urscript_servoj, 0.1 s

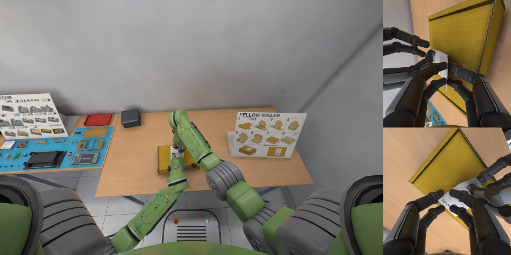R joints -32 4 54 35 142 115 28, 490 54 119, 0 -1 -100, -82 57 0, 8, tips 18 -12 147, 18 12 147, -18 12 147, -18 -12 147. L joints -41 -42 39 93 -17 -73 79, 423 78 106, 70 9 -71, -70 -9 -71, 0, tips 18 6 145, 18 -6 146, -18 -7 146, -18 5 146. Torso joints 808. Base. Head 0 55. Camera 105 1 864, 57 0 -82, 0 -100 0
servoj([-0.5522, 0.0714, 0.9446, 0.6148, 2.4754, 2.0008, 0.4968]) # right
rq_move(238) # right
set_thumb([0.018, -0.012, 0.147]) # right
set_index([0.018, 0.012, 0.147]) # right
set_middle([-0.018, 0.012, 0.147]) # right
set_ring([-0.018, -0.012, 0.147]) # right
servoj([-0.7183, -0.7324, 0.6754, 1.6291, -0.2934, -1.2778, 1.3707]) # left
rq_move(255) # left
set_thumb([0.018, 0.006, 0.145]) # left
set_index([0.018, -0.006, 0.146]) # left
set_middle([-0.018, -0.007, 0.146]) # left
set_ring([-0.018, 0.005, 0.146]) # left
set_torso([0.808])
set_base([0.000, 0.000, 0.0000])
set_head([-0.0007, 0.9601])

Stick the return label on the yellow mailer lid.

servoj([-0.5960, 0.1382, 0.8545, 0.6125, 2.5050, 1.9590, 0.6850]) # right
set_index([0.018, 0.013, 0.147]) # right
set_ring([-0.018, -0.013, 0.147]) # right
servoj([-0.7207, -0.7330, 0.6729, 1.6282, -0.2959, -1.2741, 1.3738]) # left
set_thumb([0.018, -0.001, 0.143]) # left
set_index([0.018, 0.005, 0.140]) # left
set_middle([-0.018, 0.005, 0.140]) # left
set_ring([-0.018, -0.005, 0.141]) # left
set_base([0.000, 0.000, -0.0001])
